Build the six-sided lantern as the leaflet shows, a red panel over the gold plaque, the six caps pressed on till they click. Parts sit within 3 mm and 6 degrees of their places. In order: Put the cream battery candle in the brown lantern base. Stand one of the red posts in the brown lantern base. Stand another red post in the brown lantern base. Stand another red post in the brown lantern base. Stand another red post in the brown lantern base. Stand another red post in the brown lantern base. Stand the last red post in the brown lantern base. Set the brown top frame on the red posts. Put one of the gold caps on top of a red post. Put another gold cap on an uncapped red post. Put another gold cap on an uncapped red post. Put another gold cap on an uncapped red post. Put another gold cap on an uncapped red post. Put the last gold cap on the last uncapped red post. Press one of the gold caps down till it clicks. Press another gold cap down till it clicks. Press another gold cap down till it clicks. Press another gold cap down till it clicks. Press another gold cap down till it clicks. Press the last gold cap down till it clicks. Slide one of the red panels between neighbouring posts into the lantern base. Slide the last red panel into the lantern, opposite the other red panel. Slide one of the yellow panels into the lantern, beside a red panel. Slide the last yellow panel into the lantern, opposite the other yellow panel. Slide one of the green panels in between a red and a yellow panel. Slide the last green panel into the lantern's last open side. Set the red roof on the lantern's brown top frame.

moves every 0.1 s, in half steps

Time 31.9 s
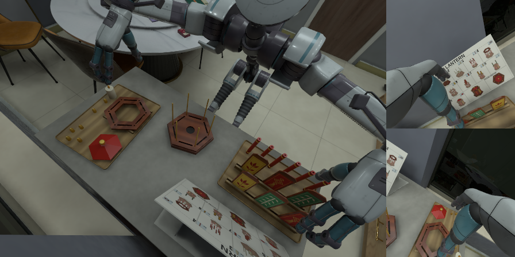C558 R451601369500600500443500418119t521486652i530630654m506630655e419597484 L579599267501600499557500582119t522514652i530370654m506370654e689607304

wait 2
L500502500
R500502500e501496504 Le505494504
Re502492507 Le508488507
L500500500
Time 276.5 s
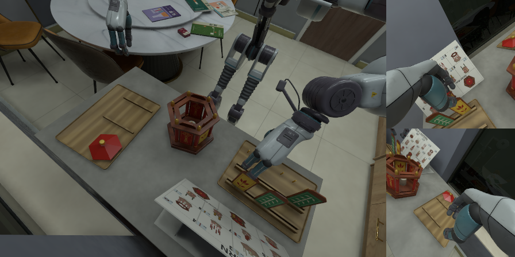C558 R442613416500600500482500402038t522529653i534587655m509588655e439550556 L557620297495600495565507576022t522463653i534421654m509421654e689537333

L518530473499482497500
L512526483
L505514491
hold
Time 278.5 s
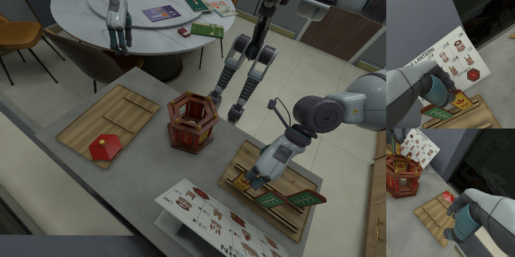C558 R442613415500600500482500402038t522529653i534587655m509588655e439549556 L560633293496600494559507580000t522451652i533432654m510433654e687541332

L500482500
L499460502
L499438504500502500500
L494414511500510500500e515466512
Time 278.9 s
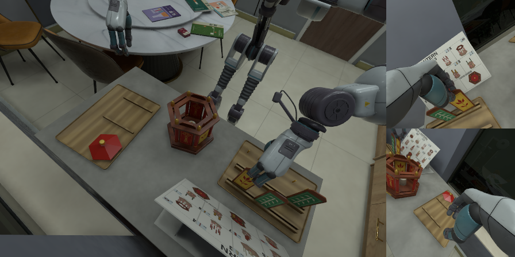C558 R442613415500600500482500402038t522529653i534587655m509588655e439549556 L560624293495600494560508580000t522451652i533432654m510433654e689540333

L485400518500524500500
L477398530500534500500
L471410539500540500500
L466424543502540501500
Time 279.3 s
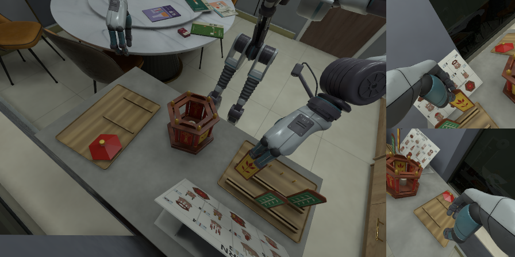C558 R442613416500600500482500402038t522529653i534587655m509588655e439549556 L555605299494600494577508564000t522451652i533432654m510433654e692533336

L462436546502540501500e490472499
L462446548502542501500e485472495
L461452550500542500500e480476497
L461460550502542501500e477482494
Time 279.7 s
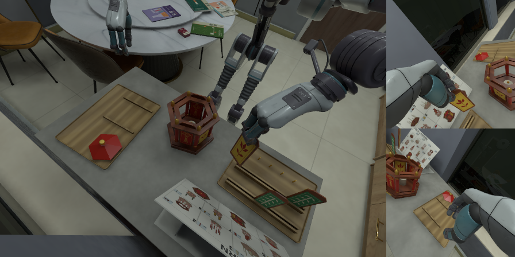C558 R442613415500600500482500402038t522529653i534587655m509588655e439549556 L548594309493600496591508540000t522451652i533432654m510433654e690528335

L458464551502540501500e472480490
L461470550502540501500
L459468549500540500500
L458476551503542499500
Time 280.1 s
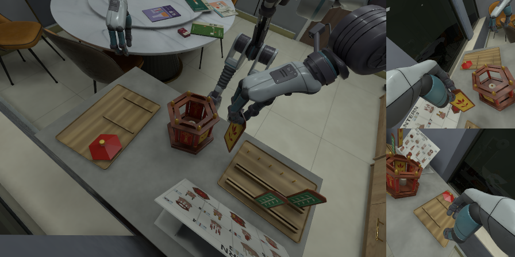C558 R442613415500600500482500402038t522529653i534587655m509588655e439550556 L540588319493600498599507513000t522451652i533432654m510433654e684525333

L458478553502542501500
L458480553502540501500e455496482
L458482553502540501500e451492482
L457482555502540501500e445494480
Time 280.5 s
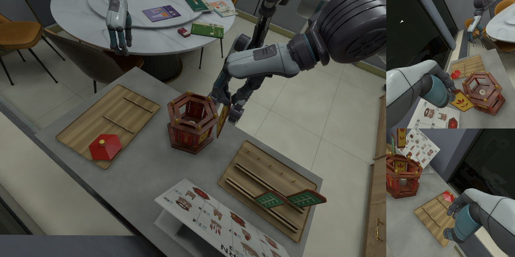C558 R442613415500600500482500402038t522529653i534587655m509588655e439549556 L532584330493600501599507485000t522451652i533432654m510433654e675524329

L454486556502542501500e444500480
L454488556500540500500
L451488559500540500500
L450492563501540498500
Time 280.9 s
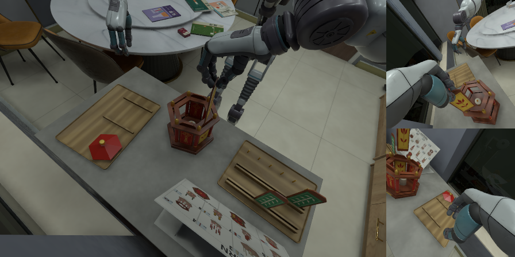C558 R442613415500600500482500402038t522529653i534587655m509588655e439549556 L523581341493600503590507458000t522451652i533432654m510433654e663524325

L446494568503540499500e418502481
L442496573502540501500e414498484
L438500580500540500500e403500486
L437506581500536500500e402506488
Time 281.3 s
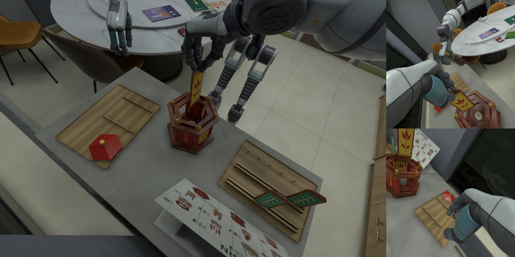C558 R442613416500600500482500402038t522529653i534587655m509588655e439550555 L511580356495600504575507435000t522451652i533432654m510433654e645524322

L441512575500526500500e411504494
L456520558502514501500e433506497
L471518539500506500500
L487510519
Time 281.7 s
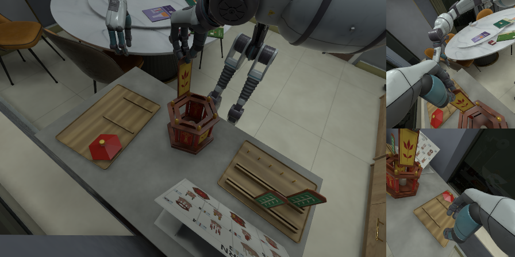C558 R442613416500600500482500402038t522529653i534587655m509588655e439549556 L503584367495600505569507428000t522451652i533432654m510433654e631524321

L497508508t502478492m498512494
hold
hold
hold
hold
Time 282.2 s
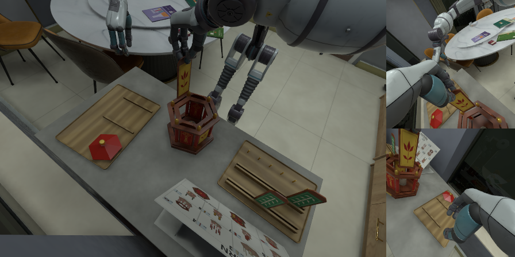C558 R442613415500600500482500402038t522529653i534587655m509588655e439549556 L503584367495600505569507428000t522451653i533432654m509433654e630525321

hold
L500500500
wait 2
L497506501
L496512501500502500500
L493518502500504500500
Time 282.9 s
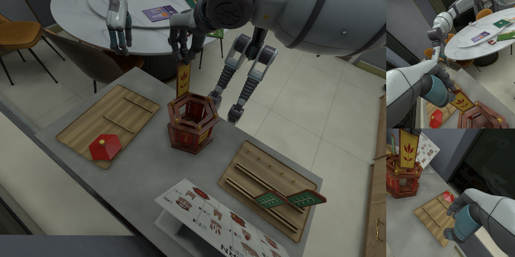C558 R442613416500600500482500402038t522529653i534587655m509588655e439549556 L502586367495600505568507427000t522451653i533432654m509433654e630525321

L493520502500504500500
L493522502500504500500
L496522501
L497518501e498502499
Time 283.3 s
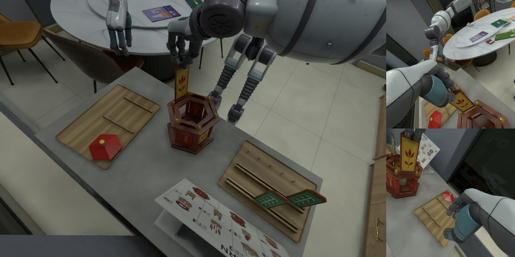C558 R442613415500600500482500402038t522529653i534587655m509588655e439549556 L501590368495600505566507426000t522451653i533432654m509433654e627528320

L500516500
L500516500
L500518500
L500512500
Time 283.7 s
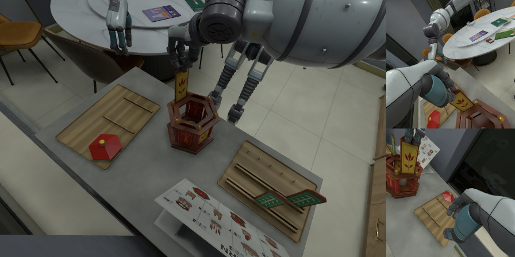C558 R442613416500600500482500402038t522529653i534587655m509588655e439549556 L501593368495600505566507426000t522451653i533432654m509433654e627529320

hold
hold
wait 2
Lt502478491i499510496
hold
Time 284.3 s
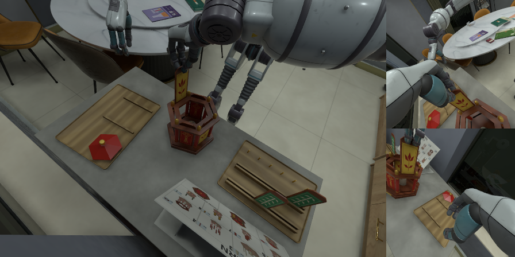C558 R442613416500600500482500402038t522529653i534587655m509588655e439549556 L501593368495600505566507426000t522451653i534432654m509433654e627529320

hold
L500510500
L498522499502500501500
L499542497
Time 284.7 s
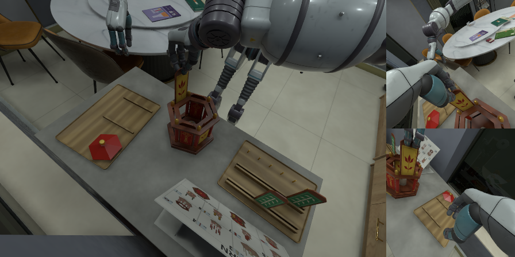C558 R442613416500600500482500402038t522529653i534587655m509588655e439549556 L501596368495600506566508426000t522451653i534432654m509433654e627531320

L498556495503502499500e495526496
L499574497e491530497
L500584500500500500500e491536497
L502586501e495542496
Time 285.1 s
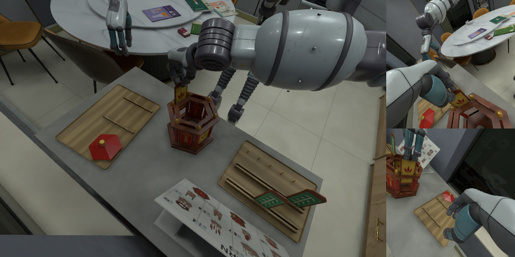C558 R442613415500600500482500402038t522529653i534587655m509588655e439549556 L501611367496600507566508425000t522451653i534432654m509433654e625537319

L500576500e495538496
L500554500e494528498
L500536500e496518499
L501516498
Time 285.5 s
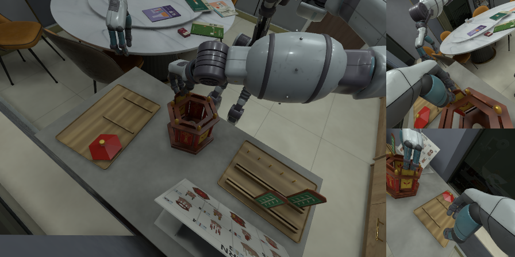C558 R442613415500600500482500402038t522529653i534587655m509588655e439550556 L501621367495600507566508425000t522451653i534432654m509433654e625543318

hold
L500500500
hold
hold
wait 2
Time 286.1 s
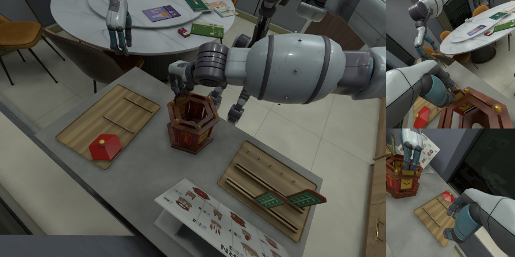C558 R442613415500600500482500402038t522529653i534587655m509588655e439550556 L501622367495600507566508425000t522451653i534432654m509433654e624544318

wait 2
L500508500500498500500
L500518500
L500524500500498500500
L500522500
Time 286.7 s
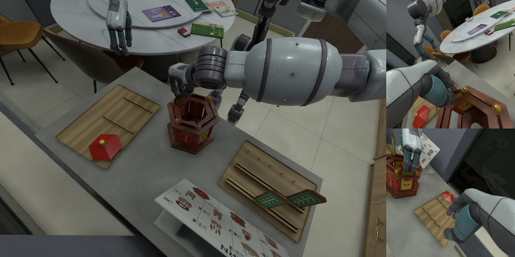C558 R442613416500600500482500402038t522529653i534587655m509588655e439550556 L501624368495600507567508426000t522451653i534432654m509433654e624545318

L500518500
L500518500
L500516500
L500514500e497500501
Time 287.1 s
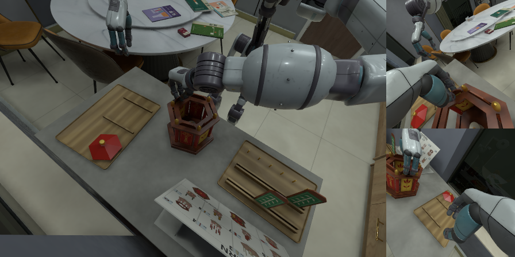C558 R442613416500600500482500402038t522529653i534587655m509588655e439550556 L501628368495600507567508426000t522451653i534432654m509433654e624548318

hold
hold
hold
hold
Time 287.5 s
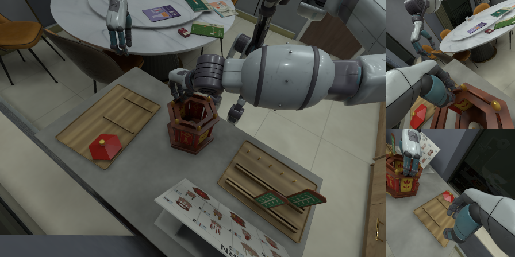C558 R442613416500600500482500402038t522529653i534587655m509588655e439549556 L501629368495600507567508426000t522451653i534432654m509433654e624547319

hold
Lt501489496i499505498m499506497
L500498500t501500500i500501500m500501500
Lt500501500i500499500m500499500
hold
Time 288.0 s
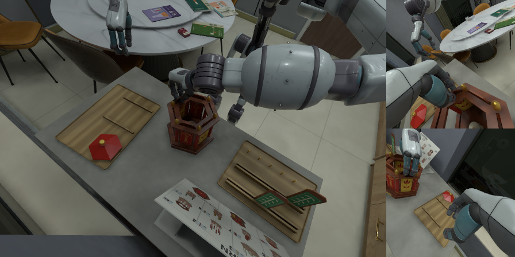C558 R442613415500600500482500402038t522529653i534587655m509588655e439549556 L501629368495600507567508426001t522453653i535432654m509432654e624547319

Lt500500499i500499500m500499500
Li500499500m500499500
Lt500504500i500495500m500495500
Lt499510501i500490500m500490500
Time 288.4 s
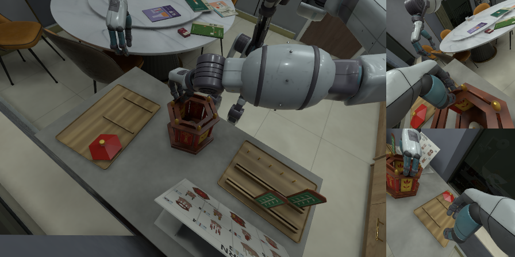C558 R442613415500600500482500402038t522529653i534587655m509588655e439549556 L501629368495600507567508426005t522454652i535430654m509430654e624547319

Li499491500
L500498500t500506500
L500490500t500502500
L503480499
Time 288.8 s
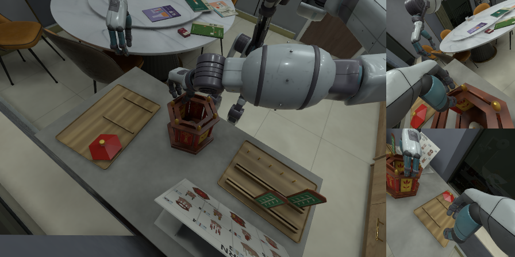C558 R442613415500600500482500402038t522529653i534587655m509588655e439549556 L501628368495600507567508426022t521463653i534421654m510421654e624547319

L506466494
L513458488500498500500
L529460468500492500500e545476499
L549472447500482500500e570476500
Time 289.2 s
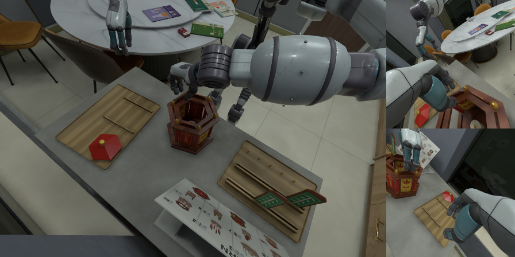C558 R442613416500600500482500402038t522529653i534587655m509588655e440549556 L503621365495600506569508428023t521463653i534421654m510421654e629543318

L564482429500472500500e597478503
L570486423501464498500e604478507
L567488424500462500500e600478512
L563494431500460500500e590478515
